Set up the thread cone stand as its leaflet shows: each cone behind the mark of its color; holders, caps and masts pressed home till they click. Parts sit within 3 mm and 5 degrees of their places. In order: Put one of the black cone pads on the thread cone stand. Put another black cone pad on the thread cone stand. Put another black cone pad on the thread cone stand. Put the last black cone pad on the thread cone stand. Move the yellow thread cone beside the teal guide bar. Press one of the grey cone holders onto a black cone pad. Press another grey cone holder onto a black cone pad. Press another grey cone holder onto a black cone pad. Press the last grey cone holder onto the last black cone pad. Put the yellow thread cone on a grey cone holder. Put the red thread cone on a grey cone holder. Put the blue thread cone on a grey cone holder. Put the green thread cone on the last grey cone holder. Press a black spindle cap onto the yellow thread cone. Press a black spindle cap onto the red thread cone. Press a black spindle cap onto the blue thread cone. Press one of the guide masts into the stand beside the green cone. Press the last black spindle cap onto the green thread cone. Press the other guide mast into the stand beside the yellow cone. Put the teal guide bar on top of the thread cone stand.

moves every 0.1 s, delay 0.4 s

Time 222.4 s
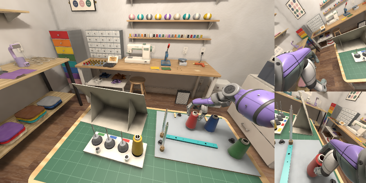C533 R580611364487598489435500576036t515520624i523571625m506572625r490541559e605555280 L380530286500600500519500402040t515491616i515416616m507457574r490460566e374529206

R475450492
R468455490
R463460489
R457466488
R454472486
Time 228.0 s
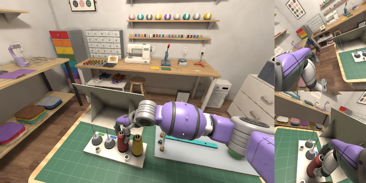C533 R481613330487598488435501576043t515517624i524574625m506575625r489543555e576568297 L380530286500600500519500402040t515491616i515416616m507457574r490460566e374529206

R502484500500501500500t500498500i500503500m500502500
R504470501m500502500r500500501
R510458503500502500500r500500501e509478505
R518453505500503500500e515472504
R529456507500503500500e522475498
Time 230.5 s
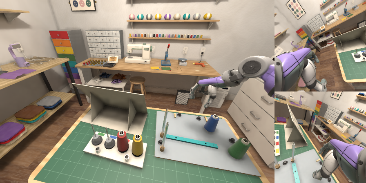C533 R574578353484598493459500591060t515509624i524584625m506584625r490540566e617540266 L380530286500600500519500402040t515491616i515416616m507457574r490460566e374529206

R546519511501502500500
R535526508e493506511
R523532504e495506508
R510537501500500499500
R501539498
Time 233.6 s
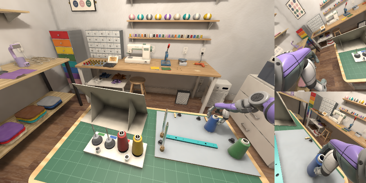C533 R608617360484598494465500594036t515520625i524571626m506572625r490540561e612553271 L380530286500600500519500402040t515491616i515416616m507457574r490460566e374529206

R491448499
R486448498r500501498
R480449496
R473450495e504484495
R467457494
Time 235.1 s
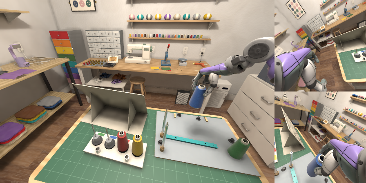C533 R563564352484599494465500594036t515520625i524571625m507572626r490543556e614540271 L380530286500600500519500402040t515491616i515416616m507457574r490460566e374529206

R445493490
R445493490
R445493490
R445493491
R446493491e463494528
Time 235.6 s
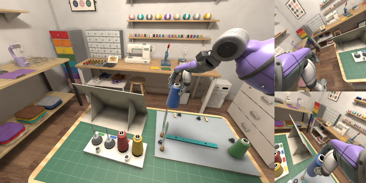C533 R534560347484599494465500594036t515520625i524571625m507572626r490543556e605540284 L380530286500600500519500402040t515491616i515416616m507457574r490460566e374529206

R445493490e462492526
R445494490
R444498490
R444501491
R446507491
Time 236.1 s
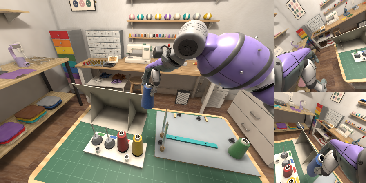C533 R504556342484599494465500594036t515520625i524571625m507572626r490543556e587539299 L380530286500600500519500402040t515491616i515416616m507457574r490460566e374529206

R448513491
R455522492e464506507
R464530493
R474536495
R483538497
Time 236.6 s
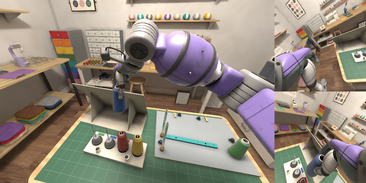C533 R478558338484599494465500594036t515520625i524571625m507572626r490543556e567538308 L380530286500600500519500402040t515491616i515416616m507457574r490460566e374529206

R492533499
R498523499
R500513499
R500504500
hold
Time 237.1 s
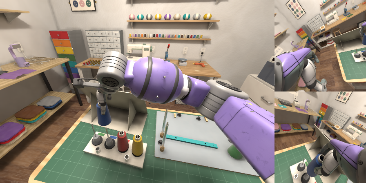C533 R463576335484599494465500594036t515520625i524571625m507572626r490543556e553547309 L380530286500600500519500402040t515491616i515416616m507457574r490460566e374529206

hold
hold
R501509500500500499500
R501519500e501506499
R501530500500500499500e502511498
R500535500
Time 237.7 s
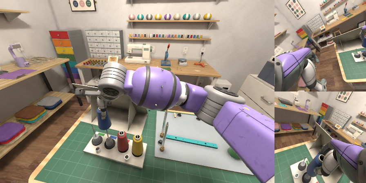C533 R462580335484598494465500594036t515520625i524571625m507572626r490543556e553549309 L380530286500600500519500402040t515491616i515416616m507457574r490460566e374529206

R500537499
R500536499
R500529500
R500523500
R500516500
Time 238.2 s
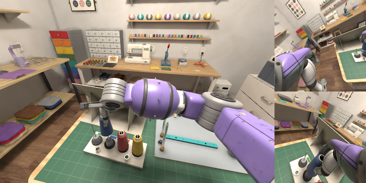C533 R463593335485599494465500594036t515520625i524571625m507572626r490543556e554554308 L380530286500600500519500402040t515491616i515416616m507457574r490460566e374529206

R500512500
R500510500e500501499
R500509500
R500509500
R500511500
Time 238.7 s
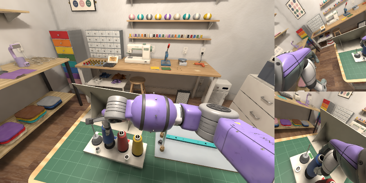C533 R463606335485599494465500594036t515520625i524571625m507572626r490543556e554562306 L380530286500600500519500402040t515491616i515416616m507457574r490460566e374529206

R500509500
R500508500
R500505500
R500502500
hold
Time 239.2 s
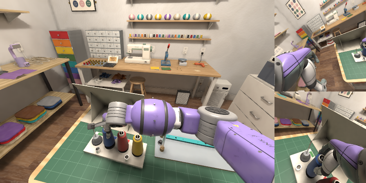C533 R463611335485599494465500594036t515520625i524571625m507572626r490543556e554564305 L380530286500600500519500402040t515491616i515416616m507457574r490460566e374529206

hold
Rt501515497i499492499m500492498
R500499500t499500500i500499500m500499500
Rt500499500i500501500m500501500
Rt500499500i500502500m500502500
Rt500499500i500502500m500502500
R500500500t500498500i500503500m500503500
Rt500493500i500508500m500507500r500498504
Ri499508500m500508500r500499505
Rr500499505
Rt500499500r500499505
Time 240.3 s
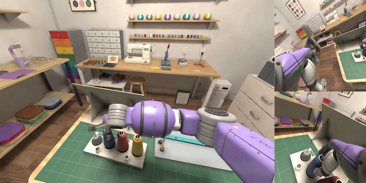C533 R463613335485599494465500594043t515517625i525574626m507575626r490543556e554565304 L380530286500600500519500402040t515491616i515416616m507457574r490460566e374529206

R500497500t500499500i500502500m500502500r500499505
R502485500t500498500i500502500r500499504
R504470500t500499500
R511457499e510478507
R519453498e517474506
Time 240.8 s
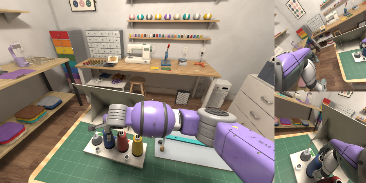C533 R463613335485599494465500594057t515511625i524582626m507583626r490541564e554565304 L380530286500600500519500402040t515491616i515416616m507457574r490460566e374529206

R530455498e527476502
R539461498e536479497
R547471497
R553478496
R555486496
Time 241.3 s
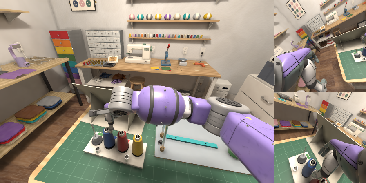C533 R469594335485599495465500594059t515510625i524584626m507584626r490540566e559557307 L380530286500600500519500402040t515491616i515416616m507457574r490460566e374529206

R556491496
R558496496e552490469
R559500496e552489463
R557502496
R557503496
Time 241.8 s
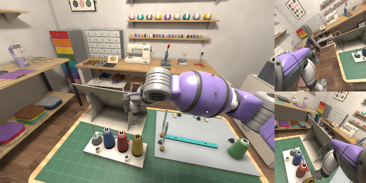C533 R497581333485599495465500594059t515510625i524584626m507584626r490540566e587549298 L380530286500600500519500402040t515491616i515416616m507457574r490460566e374529206

R557505496
R558506496
R556508496
R557509497
R555510497500500501500
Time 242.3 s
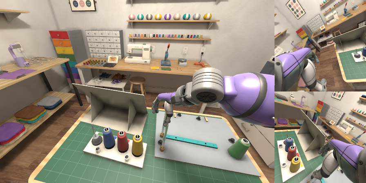C533 R525582330485599494465500594059t515510625i524584626m507584626r490540566e607544281 L380530286500600500519500402040t515491616i515416616m507457574r490460566e374529206

R557511496
R556511496
R556512496
R556513496e503492475
R555514496
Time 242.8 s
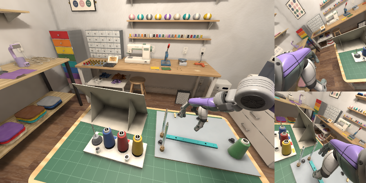C533 R558587328484599495465499594059t515510625i524584626m507584626r490540566e623534251 L380530286500600500519500402040t515491616i515416616m507457574r490460566e374529206

R556515496
R557516496
R556516496
R554516496
R549515496
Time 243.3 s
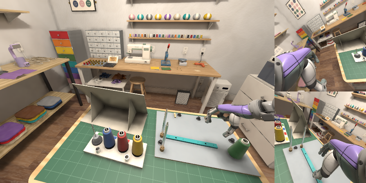C533 R587594326484598494465499594059t515510625i524584626m507584626r490540566e624529237 L380530286500600500519500402040t515491616i515416616m507457574r490460566e374529206

R543513497
R533510498
R523507499
R513504499
hold
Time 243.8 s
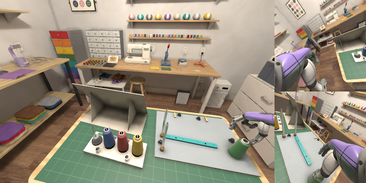C533 R615602324484598494465499594059t515510625i524584626m507584626r490540566e624530236 L380530286500600500519500402040t515491616i515416616m507457574r490460566e374529206

R500500500
hold
hold
hold
R496509499
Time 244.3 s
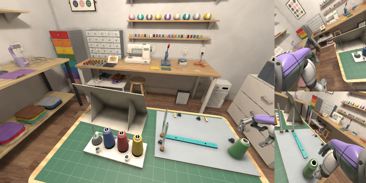C533 R621604323484599494465500594059t515510625i524584626m507584626r490540566e624531237 L380530286500600500519500402040t515491616i515416616m507457574r490460566e374529206

R492518498
R492525498
R495526498t500502500i500498500m500497500
R498521499t500507500i500492500m500491500
R500516500t500511500i500488500m500487500
R500509500t500511500i500488500m500487500
